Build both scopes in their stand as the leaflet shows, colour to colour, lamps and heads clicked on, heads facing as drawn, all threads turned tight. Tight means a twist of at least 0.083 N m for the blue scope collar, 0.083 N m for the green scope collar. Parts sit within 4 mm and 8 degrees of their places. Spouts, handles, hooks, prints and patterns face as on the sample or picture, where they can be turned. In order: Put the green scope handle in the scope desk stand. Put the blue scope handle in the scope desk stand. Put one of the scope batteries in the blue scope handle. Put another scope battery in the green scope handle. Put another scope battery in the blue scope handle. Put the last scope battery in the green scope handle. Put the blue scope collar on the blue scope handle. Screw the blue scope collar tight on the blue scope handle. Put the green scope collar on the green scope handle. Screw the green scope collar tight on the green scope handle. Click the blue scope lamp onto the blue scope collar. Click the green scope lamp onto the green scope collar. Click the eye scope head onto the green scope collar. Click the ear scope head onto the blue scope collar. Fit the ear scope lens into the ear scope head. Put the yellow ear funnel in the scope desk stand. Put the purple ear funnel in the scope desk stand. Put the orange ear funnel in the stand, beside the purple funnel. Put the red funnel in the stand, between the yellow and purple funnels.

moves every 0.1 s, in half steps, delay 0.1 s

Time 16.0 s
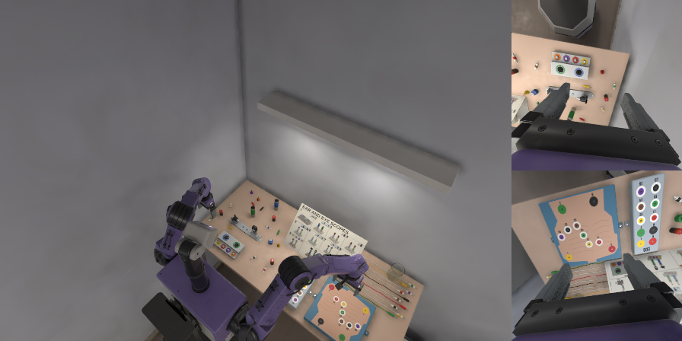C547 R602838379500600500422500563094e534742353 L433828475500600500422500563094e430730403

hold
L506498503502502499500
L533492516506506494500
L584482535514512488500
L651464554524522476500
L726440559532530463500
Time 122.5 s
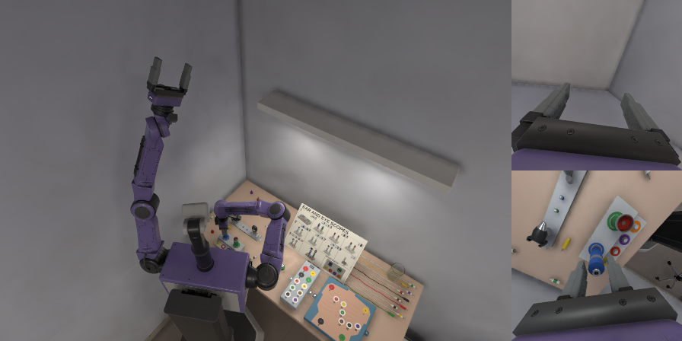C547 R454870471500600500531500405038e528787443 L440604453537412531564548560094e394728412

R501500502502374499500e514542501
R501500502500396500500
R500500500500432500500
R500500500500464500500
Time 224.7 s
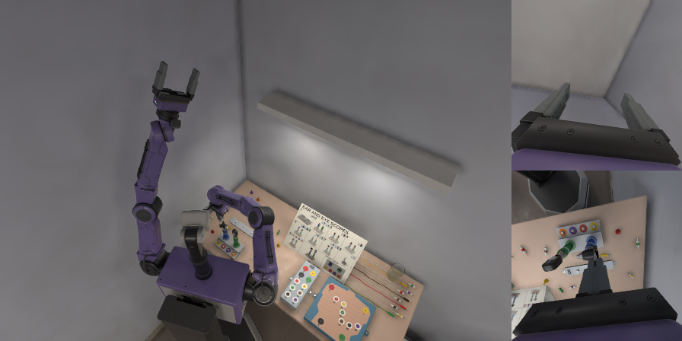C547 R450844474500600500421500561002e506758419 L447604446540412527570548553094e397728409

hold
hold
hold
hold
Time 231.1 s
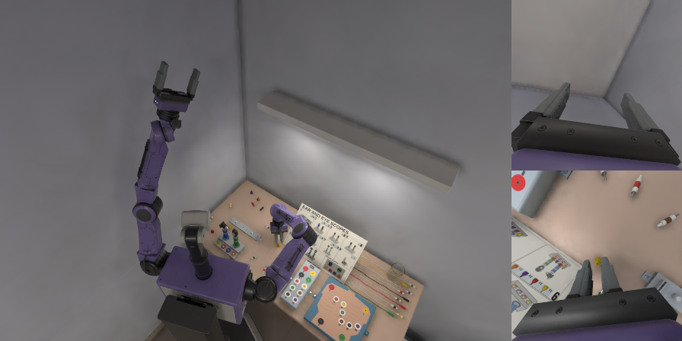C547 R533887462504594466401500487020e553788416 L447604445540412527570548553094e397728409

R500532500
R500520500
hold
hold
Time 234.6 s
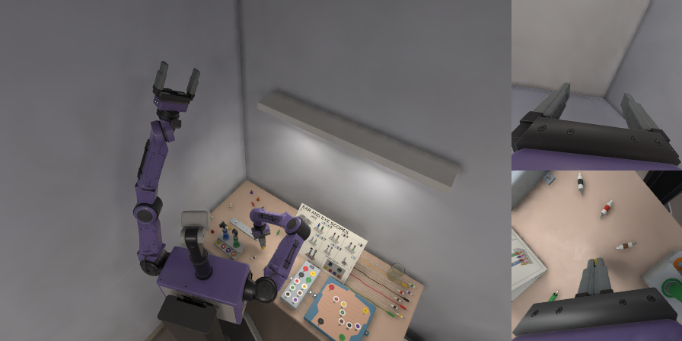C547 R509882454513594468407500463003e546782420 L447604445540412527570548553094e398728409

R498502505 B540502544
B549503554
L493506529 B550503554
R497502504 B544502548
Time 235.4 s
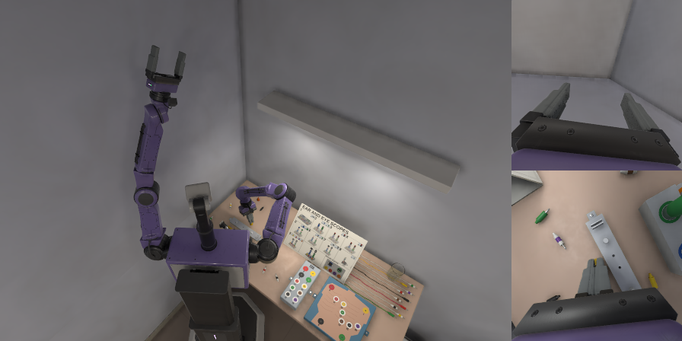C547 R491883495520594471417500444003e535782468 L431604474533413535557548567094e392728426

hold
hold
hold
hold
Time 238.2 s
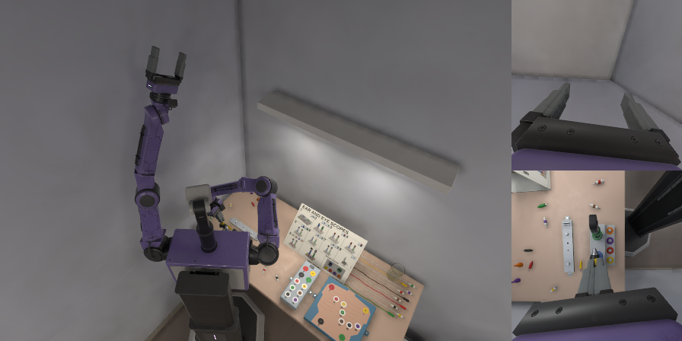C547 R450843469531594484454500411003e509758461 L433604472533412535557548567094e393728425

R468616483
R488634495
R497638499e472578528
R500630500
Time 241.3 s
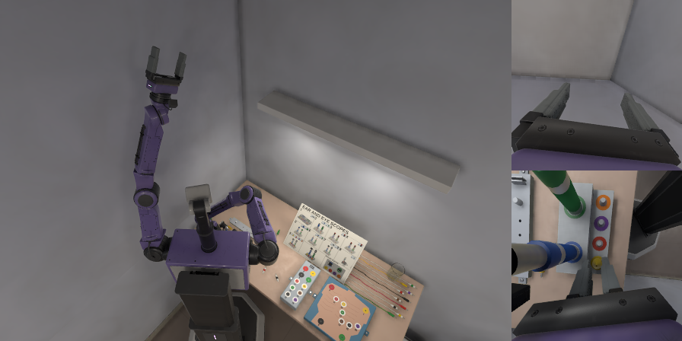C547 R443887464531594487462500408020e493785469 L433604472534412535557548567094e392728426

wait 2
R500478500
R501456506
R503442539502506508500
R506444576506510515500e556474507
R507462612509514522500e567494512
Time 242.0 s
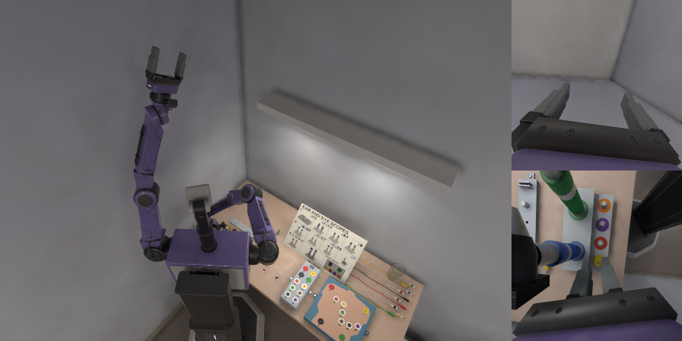C547 R443882466530594487461500408020e494781468 L433604472534412535557548567094e392728426

R509484633511516526500e566512513
R510500644514518527500e558524512
R512506647517518527500e551532511
R517508647517520527500e550534510
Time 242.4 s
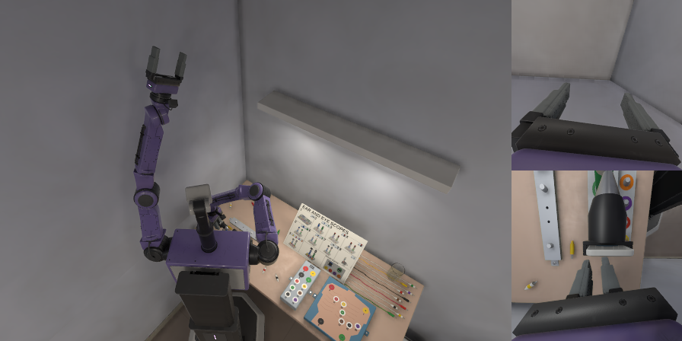C547 R444877485516598491453499412020e505781470 L433604472534412535557548566094e392728426

R525510645519520528500e548536509
R535510644519520528500e550536505
R545510641521520527500e552536504
R557508637521520527500e556534502
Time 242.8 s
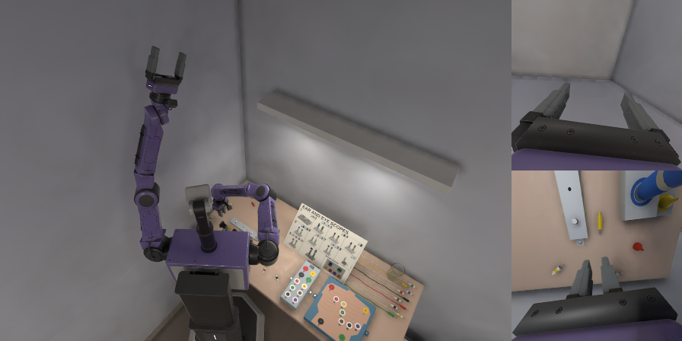C547 R447879509500600499444499417020e513787472 L433604472533412535557548567094e392728426

R566508630524520528500e558534499
R579508624525520525500e563532496
R589506618525520525500
R597506611525520525500
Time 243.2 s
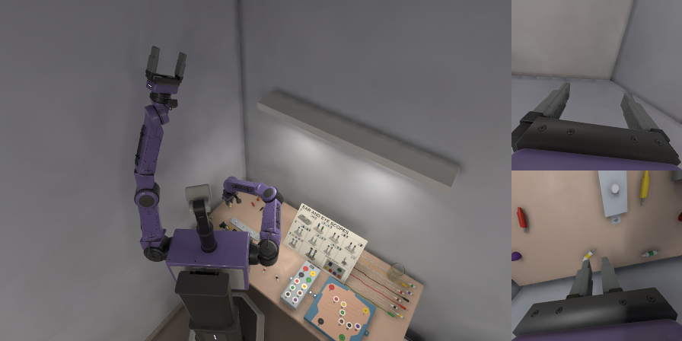C547 R457880530486598511435499424020e522793472 L433604472534412535557548566094e392728426

R603506606524520524500
R607506600526518523500
R609506596525518521500
R600506587524516519500
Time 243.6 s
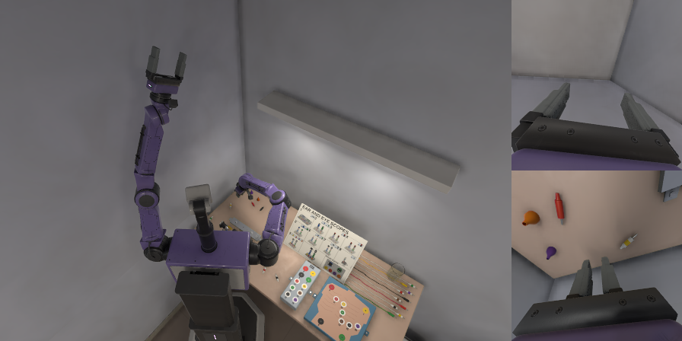C547 R473881548475593526427499432020e531798470 L433604472534412535557548566094e392728426

R588510576520516517500e529544487
R565516554515512510500e516542492
R541520535510508506500
R520516517
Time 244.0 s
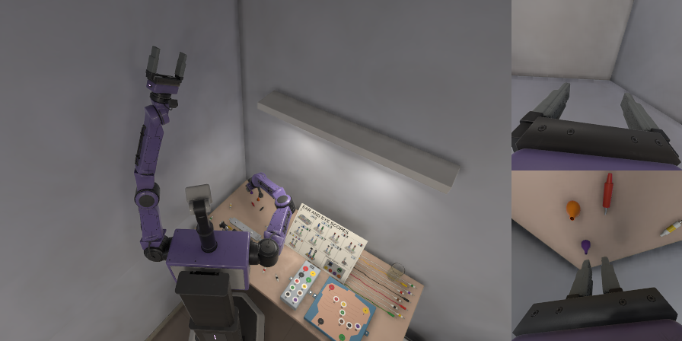C547 R488882561469587539421499438020e537805468 L433604472534412535557548566094e392728426

R508510507
hold
hold
hold
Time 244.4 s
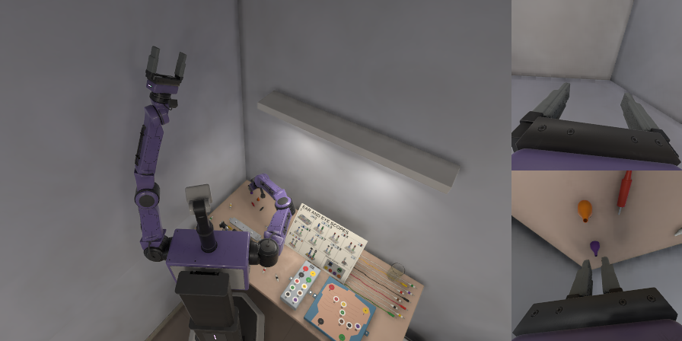C547 R490885563468585541420500439020e537807468 L433604472534412535557548567094e393728425

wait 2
R497518499
R497536499
R499542498
R499534498
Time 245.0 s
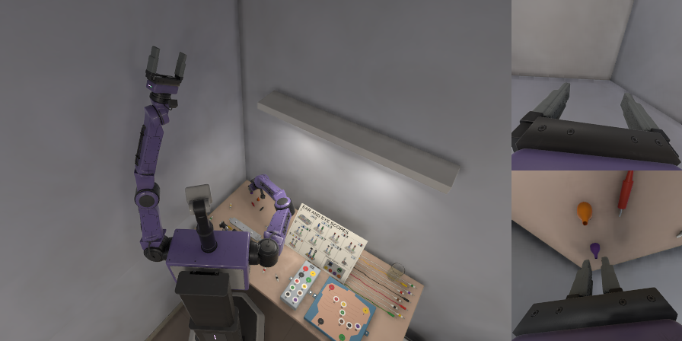C547 R490887563468585541420500439020e536809468 L433604472534412535557548567094e393728425

R500522500
R500510500
hold
hold
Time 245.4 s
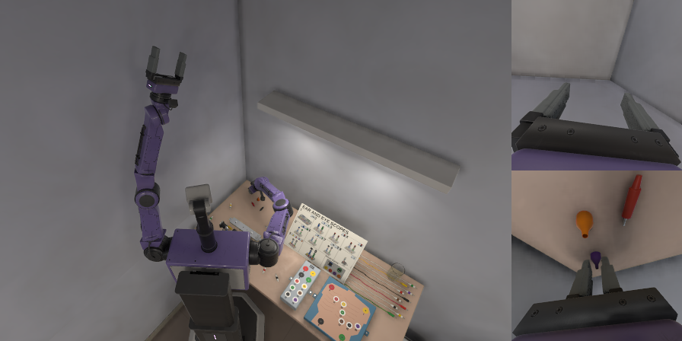C547 R490891563468585541420500439020e534812468 L433604472534412535557548567094e393728425

hold
R500500500500500500497
R500500500500500500496
R500500500500500500497
hold
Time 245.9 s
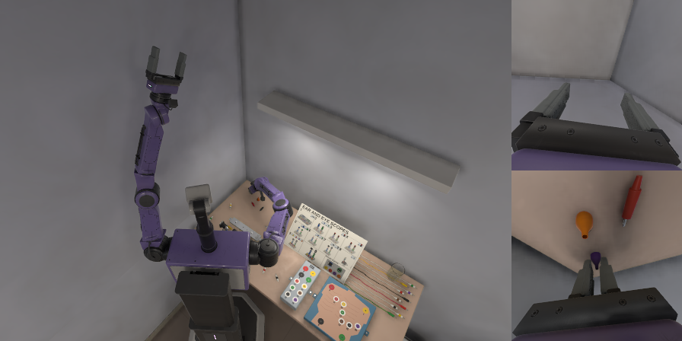C547 R490892563468585541420500439016e534812468 L433604472534412535557548567094e393728425

R500500500500500500497
hold
R500500500500500500497
hold
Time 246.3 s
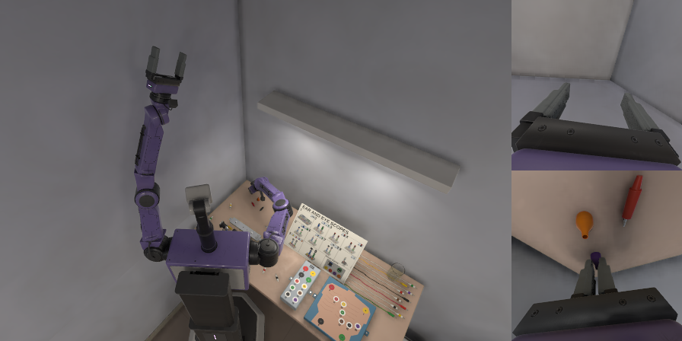C547 R490892563468585541420500439011e534812468 L433604472534412535557548567094e393728425

R500500500500500500497
hold
hold
hold
R498482496
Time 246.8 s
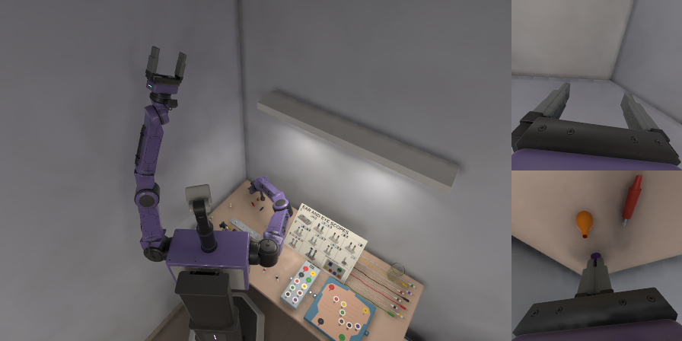C547 R490891563468585541420500439004e534812468 L433604472534412535557548567094e393728425

R493466488500502500508
R482456462500504500500
R468460431500508500500e548424488
R457470405500510500500e543414487
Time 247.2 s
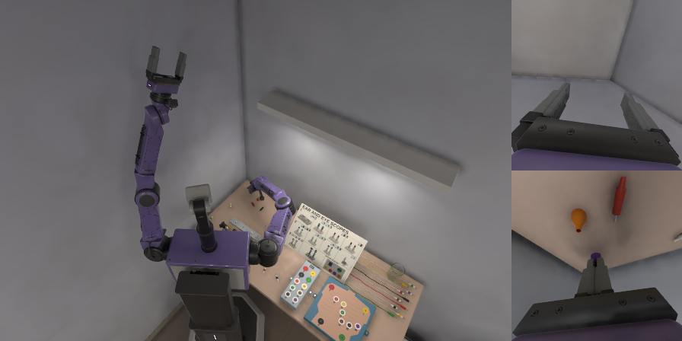C547 R488887560469585542420500441005e537807468 L433604472534412535557548566094e393728426

R451480395500512500500e529414487
R453488398498512501500e513422491
R460492411498510501500
R470494430498508501500
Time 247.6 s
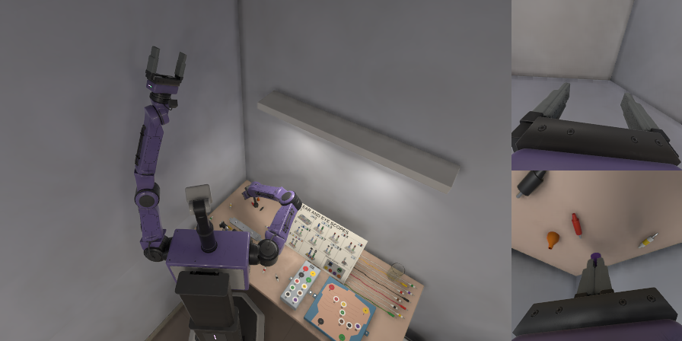C547 R481883544472585544416501446005e543793466 L433604472534412535557548567094e393728426

R477496449
R487498471
hold
R497500495
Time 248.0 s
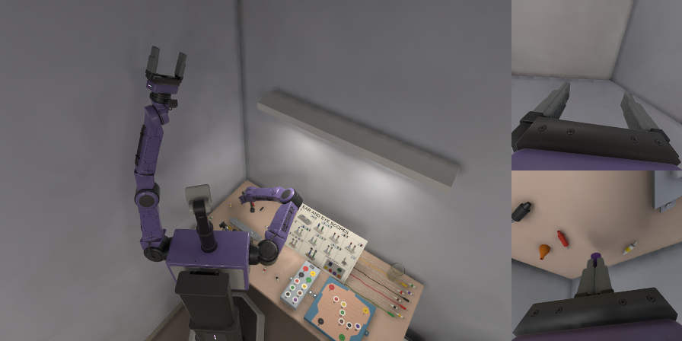C547 R478883536473585545414500448005e543787465 L433604472534412535557548567094e393728426

R499500498
hold
hold
B496500495
B484500482
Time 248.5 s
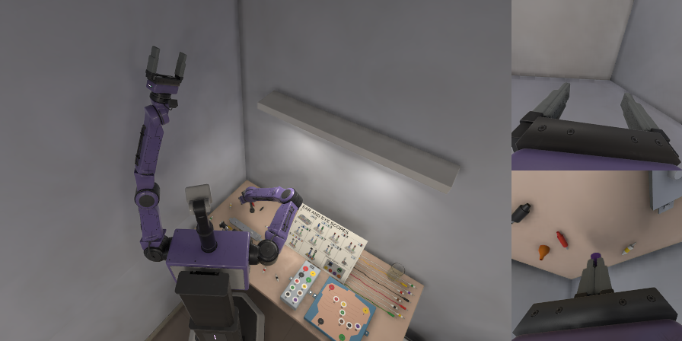C547 R477883536473585545414500448005e543787465 L433604472534412535557548567094e393728426

B469501469
R504494491 L509496479 B460501467
R503490489503502501500 B461500471
R499494494 B472499481
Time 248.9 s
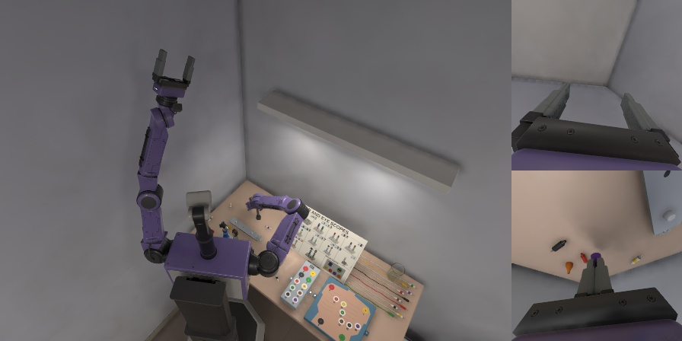C547 R494883518478585548409500459005e551787437 L443604460538413530564548559094e397728417

R494502506 B488499495
R496510514
R499512514
L504502512
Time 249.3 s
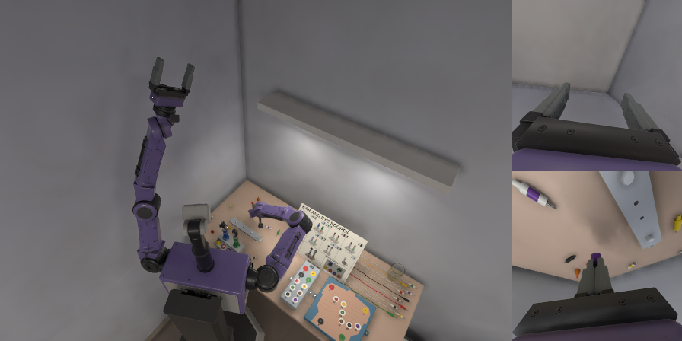C547 R495882511480585549408500461005e550787433 L442604453538412530565548558094e396728414

hold
hold
hold
hold
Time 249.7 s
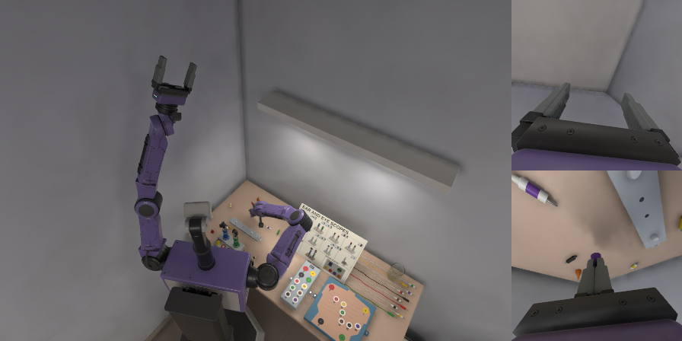C547 R496882512480585549408500461005e551787433 L443604454538412529566548558094e396728415

hold
hold
hold
hold
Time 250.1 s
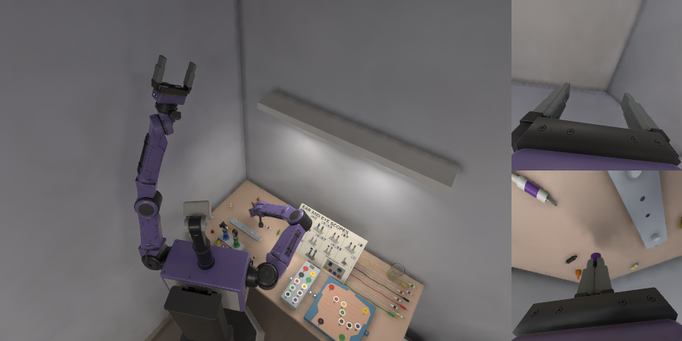C547 R496883512480585548408500462005e551787433 L443604456538412530566548558094e396728415

hold
R498498501 B500500500
R501478502
R498452496
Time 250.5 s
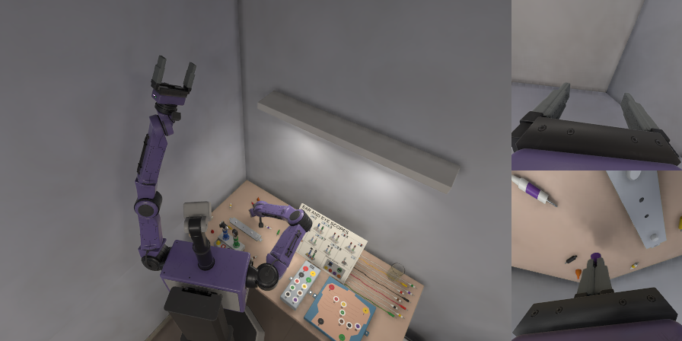C547 R496883512480585548408500462005e551787433 L443604455538412530566548558094e396728415

R482420483500502500500
R461402464500506500500e502434478
R436404443500508500500e491430482
R419416428499512498500e479430486
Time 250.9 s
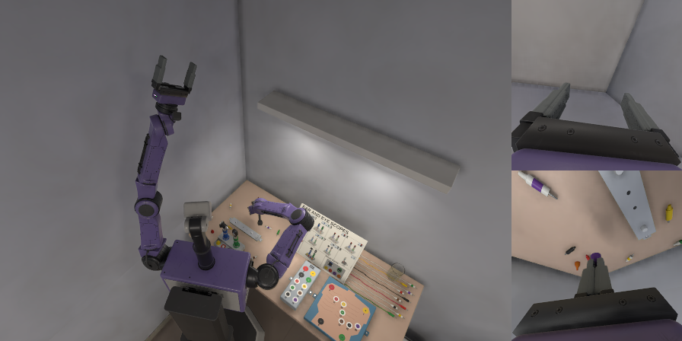C547 R494872510480585549407500463005e551780431 L443604455538412530566548558094e396728415

R408430415499512498500e467432493
R403436406500514500500e457434496
R410440398500514500500e455434492
R416440393500514500500e452432487
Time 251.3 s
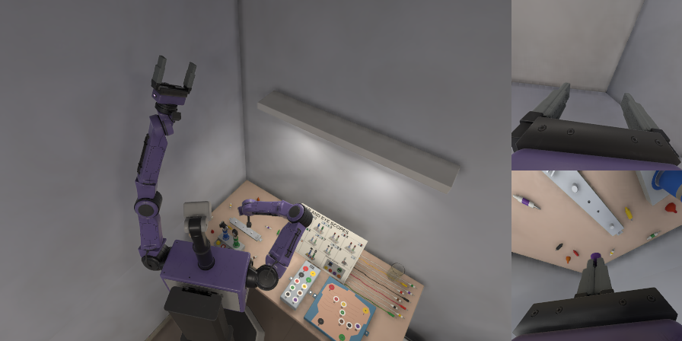C547 R480859497484585550405500469005e547769429 L443604455538412530566548558094e396728415

R428440384498514501500e453430480
R435440381498514501500e452428473 Le504500495
R445442375498516501500e454428463
R452448371499514498500e450430461
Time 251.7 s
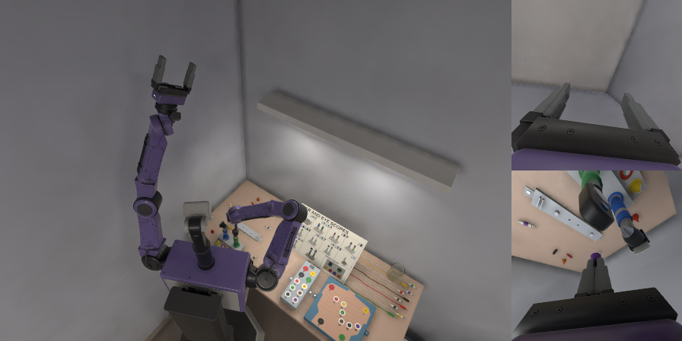C547 R467849479488585551403500477005e540757426 L443604455538412530566548558094e396728415

R460476372499514498500e441440470
R464514381499512498500e425458487
R475568414498510501500e418492521
R486610448498506501500e416528551
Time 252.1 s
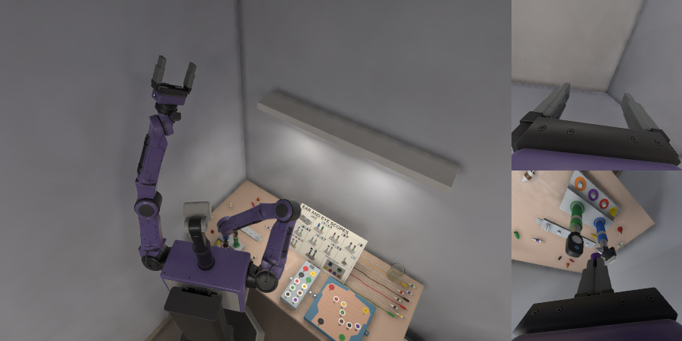C547 R460844459492585552401500485005e531747421 L443604455538412530566548558094e396728415

R495636478e422562571 Le500500500
R499644489e429582576
R500634496e441590567
R500618496
